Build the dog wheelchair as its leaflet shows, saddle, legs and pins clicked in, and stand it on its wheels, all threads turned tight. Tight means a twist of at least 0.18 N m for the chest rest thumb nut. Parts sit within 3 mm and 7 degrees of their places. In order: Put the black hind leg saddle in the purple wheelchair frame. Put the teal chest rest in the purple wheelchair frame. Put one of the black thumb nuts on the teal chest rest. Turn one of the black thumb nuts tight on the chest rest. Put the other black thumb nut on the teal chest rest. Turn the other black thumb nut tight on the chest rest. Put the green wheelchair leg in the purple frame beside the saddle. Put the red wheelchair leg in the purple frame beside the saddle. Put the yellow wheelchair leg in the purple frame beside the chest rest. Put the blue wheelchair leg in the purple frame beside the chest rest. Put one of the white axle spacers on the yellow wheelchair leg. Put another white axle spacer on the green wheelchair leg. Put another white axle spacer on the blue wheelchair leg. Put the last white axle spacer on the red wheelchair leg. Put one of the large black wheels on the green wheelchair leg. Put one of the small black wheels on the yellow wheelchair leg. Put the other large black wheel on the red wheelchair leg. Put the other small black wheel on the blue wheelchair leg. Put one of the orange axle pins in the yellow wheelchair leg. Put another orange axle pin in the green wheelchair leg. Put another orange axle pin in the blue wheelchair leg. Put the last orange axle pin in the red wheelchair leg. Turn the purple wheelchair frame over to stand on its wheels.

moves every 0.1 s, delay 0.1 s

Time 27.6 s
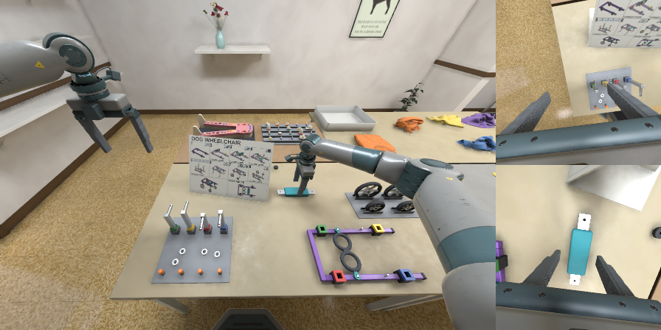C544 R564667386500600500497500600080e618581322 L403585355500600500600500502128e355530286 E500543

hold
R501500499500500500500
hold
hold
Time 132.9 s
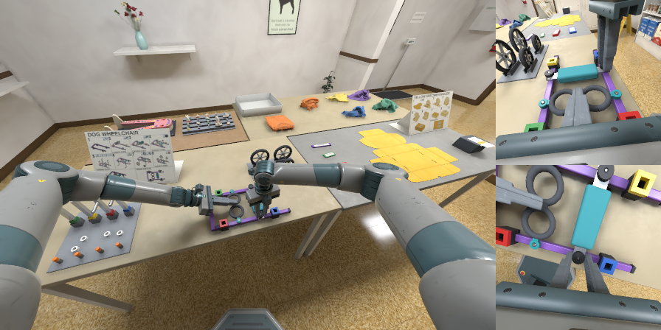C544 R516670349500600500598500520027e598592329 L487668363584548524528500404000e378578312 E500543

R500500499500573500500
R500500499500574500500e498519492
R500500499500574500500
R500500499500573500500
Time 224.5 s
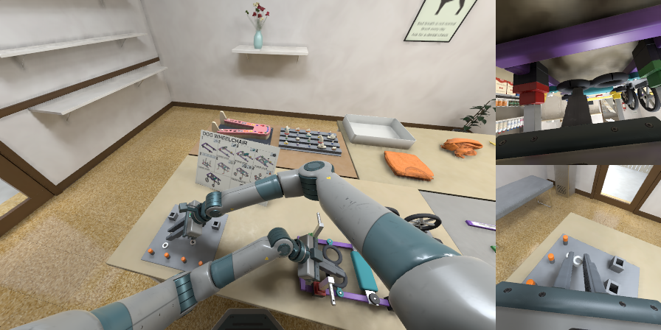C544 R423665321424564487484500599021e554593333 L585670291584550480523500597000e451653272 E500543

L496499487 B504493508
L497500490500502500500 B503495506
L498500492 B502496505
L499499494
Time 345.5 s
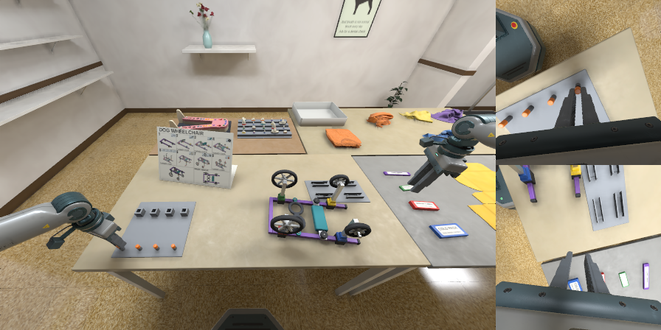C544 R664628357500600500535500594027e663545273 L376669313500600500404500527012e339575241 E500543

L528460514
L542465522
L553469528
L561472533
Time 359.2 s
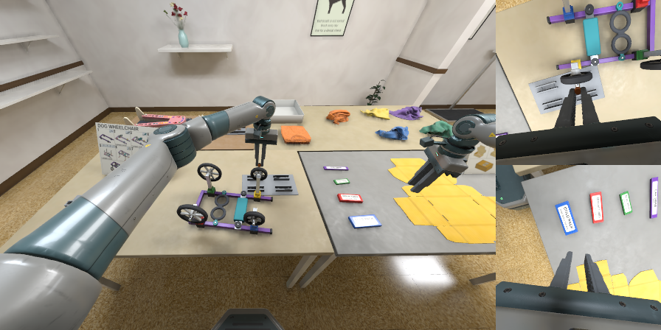C544 R663628356500600500535500594027e662545272 L514632391499600495401500510012e450566337 E500543

L498504495
L499506497
L499508498
hold
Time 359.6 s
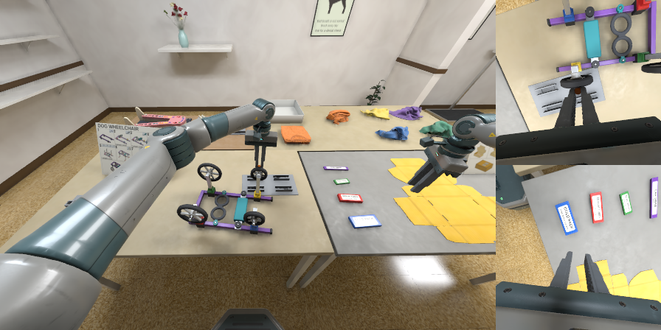C544 R663628356500600500535500594027e663545272 L513634389499600493401500510012e449568337 E500543

L499505498
hold
hold
L499501499
L499498499
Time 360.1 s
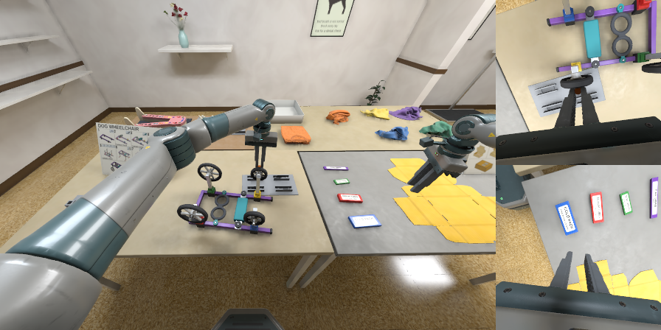C544 R663628357500600500535500594027e662545272 L514634390499600494401500510012e450568337 E500543

L499495500
L500492502
L499492502
hold
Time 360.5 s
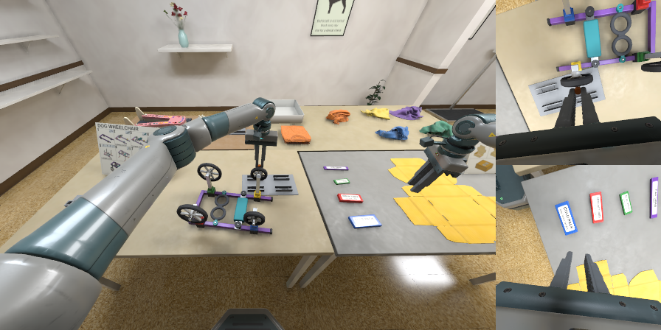C544 R663628356500600500535500594027e662545272 L514633390499600493401500510012e450567337 E500543

hold
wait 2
L499502499501500500500
L499505499
L499508499
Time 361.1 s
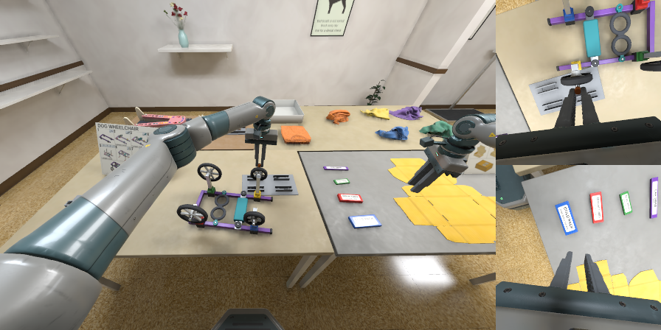C544 R663628356500600500535500594027e662545272 L514632390499600494401500510012e450567337 E500543

L499508499
L499506499
hold
hold
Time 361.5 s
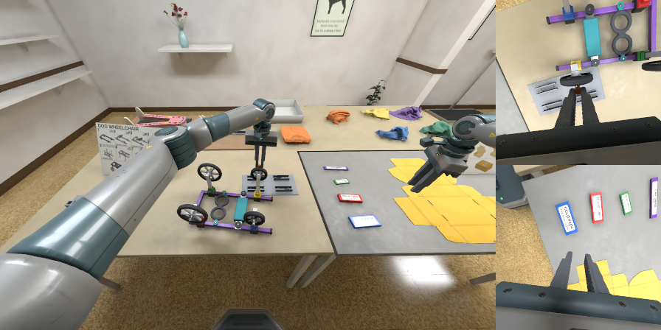C544 R663628357500600500535500594027e663545272 L514634391499600494401500510012e451568337 E500543

hold
L499501499
L499497499501500499500
L499494501
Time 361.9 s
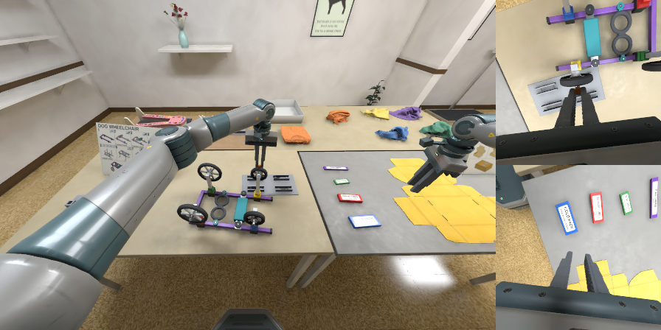C544 R663628357500600500535500594027e662545273 L514634391499600494401500510012e451568338 E500543

L500492503
L499492502
hold
hold
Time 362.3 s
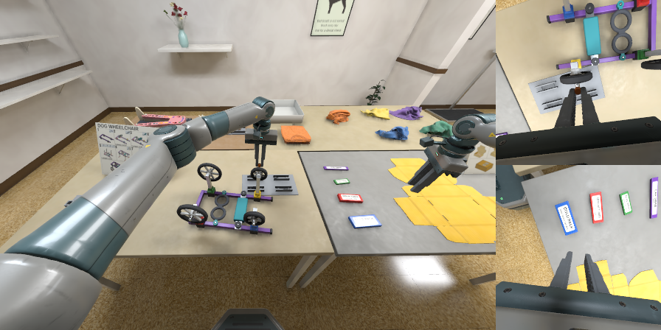C544 R663628356500600500535500594027e663545272 L514632391500600495401500510012e450567337 E500543

hold
L499499499
hold
L500500497502500500500
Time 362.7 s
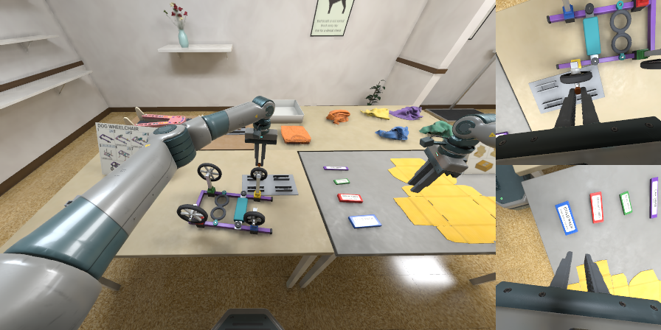C544 R663628356500600500535500594027e662545272 L514632392500600495401500510012e450566337 E500543

L500502494505500500500
L499502492506500500500
hold
hold
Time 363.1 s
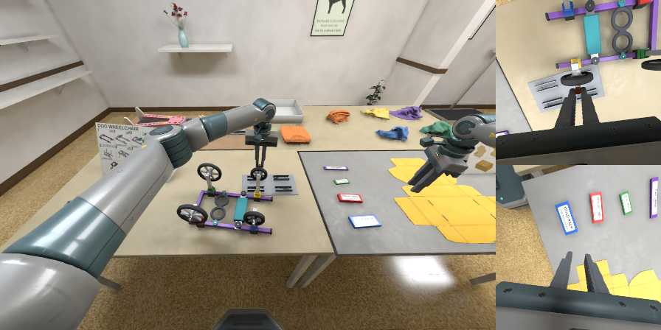C544 R663628356500600500535500594027e662545272 L514633390499600500401499510012e447567337 E500543

L499500498
hold
hold
hold
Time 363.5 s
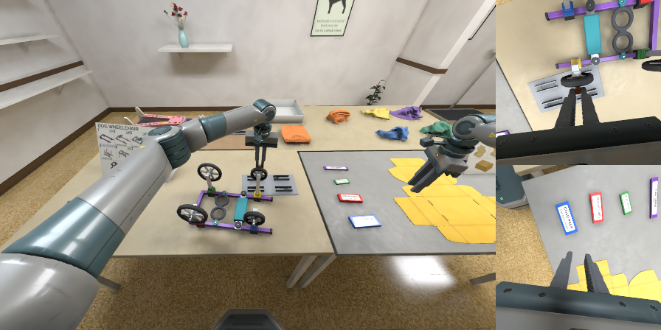C544 R663628356500600500535500594027e662545272 L514633390500600500401500510012e446568337 E500543

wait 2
L498500499501501499500
L499503499
L499506499
L499506498
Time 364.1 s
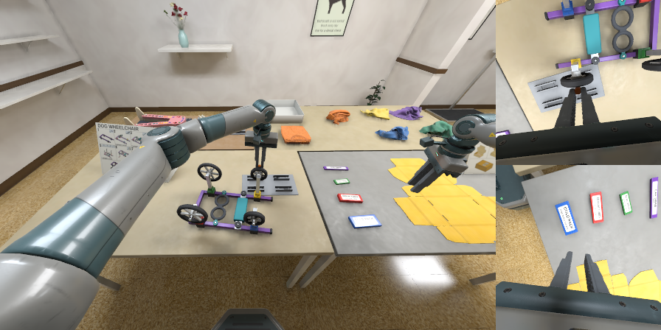C544 R663628356500600500535500594027e662545272 L514633390500600501401500511012e445568337 E500543

hold
hold
hold
hold
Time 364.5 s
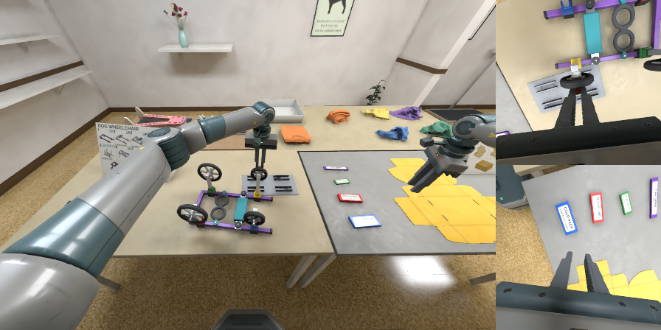C544 R663628356500600500535500594027e663545272 L514635390500600501401500511012e445569337 E500543

L499505499
L499510499
L499513499
L499513499
L499511499
